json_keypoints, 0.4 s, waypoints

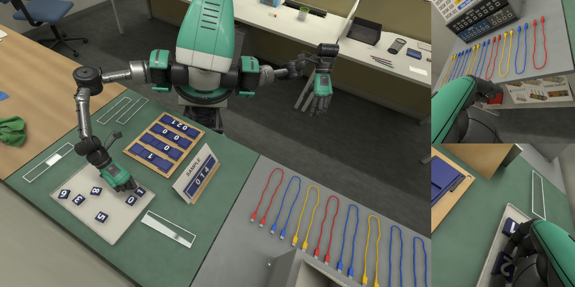R 601 -295 5, 0 0 -100, 57 82 0, 19, tips 16 22 106, 17 68 108, 7 44 74, -10 40 66, -21 39 59. L 301 459 215, 0 0 -100, -100 0 0, 96, tips 15 12 123, 21 -106 124, 4 -106 125, -13 -107 122, -28 -104 102. Base. Camera 973 -14 821, -59 8 -81, 1 100 9
{"right": {"points": [601.2, -295.6, 125.0, 590.0, -311.0, 5.0, 612.3, -279.1, 5.1], "thumb": [16.4, 21.9, 106.4], "index": [17.1, 68.0, 107.6], "middle": [6.5, 43.5, 74.0], "ring": [-9.7, 40.0, 65.8], "little": [-21.2, 38.7, 59.4]}, "left": {"points": [300.3, 459.1, 335.4, 242.7, 458.9, 215.3, 358.7, 458.6, 215.6], "thumb": [15.1, 12.0, 123.1], "index": [21.1, -105.7, 124.2], "middle": [4.0, -106.3, 125.3], "ring": [-12.5, -106.9, 121.6], "little": [-28.1, -104.4, 102.2]}, "base": [0.0, 0.0, 0.000]}

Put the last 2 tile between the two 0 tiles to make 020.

{"right": {"points": [596.3, -295.2, 145.0, 589.7, -304.4, 25.0, 602.6, -285.6, 25.1], "thumb": [17.5, 30.0, 104.3], "index": [18.2, 59.7, 104.5], "middle": [6.5, 43.6, 68.4], "ring": [-9.6, 39.9, 60.7], "little": [-20.1, 39.2, 55.9]}, "left": {"points": [300.4, 457.8, 335.5, 242.2, 457.8, 215.6, 358.2, 457.8, 215.4]}, "base": [0.1, 0.0, 0.000]}
